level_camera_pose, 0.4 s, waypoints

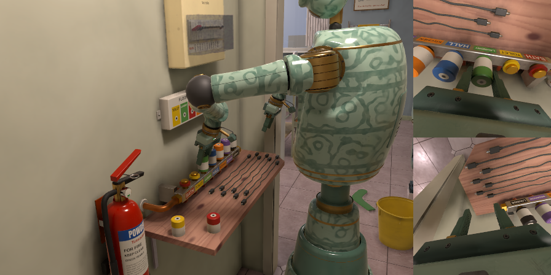R 262 463 1561, -30 94 16, -46 0 -89, 52. L -35 491 1250, -27 95 17, -53 0 -85, 41. Base. Camera 615, -1 31 95, 100 4 0
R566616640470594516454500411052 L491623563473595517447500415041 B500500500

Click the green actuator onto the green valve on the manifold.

L491628562473595517447500415001
